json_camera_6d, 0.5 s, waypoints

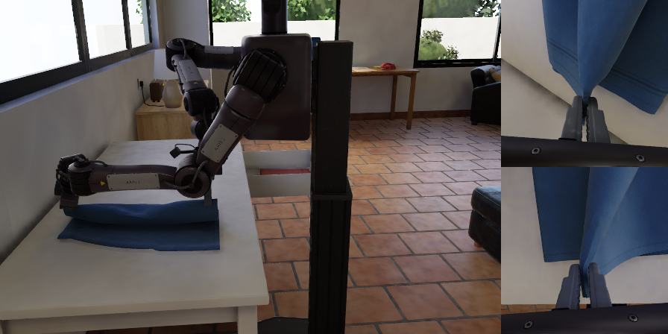R -123 97 1263, 3 98 21, -5 -21 98, 10. L -551 119 1327, -36 56 74, 6 81 -59, 5. Base. Camera 771, -2 -95 -31
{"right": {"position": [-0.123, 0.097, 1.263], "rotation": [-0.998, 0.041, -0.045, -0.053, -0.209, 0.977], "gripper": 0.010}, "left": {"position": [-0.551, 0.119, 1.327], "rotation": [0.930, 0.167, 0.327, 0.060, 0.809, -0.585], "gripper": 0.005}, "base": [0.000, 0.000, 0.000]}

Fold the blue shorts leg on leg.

{"right": {"position": [-0.122, 0.141, 1.254], "rotation": [-0.998, 0.036, -0.047, -0.054, -0.228, 0.972], "gripper": 0.006}, "left": {"position": [-0.551, 0.142, 1.324], "rotation": [0.928, 0.148, 0.341, 0.060, 0.845, -0.531], "gripper": 0.000}, "base": [0.000, 0.000, 0.000]}
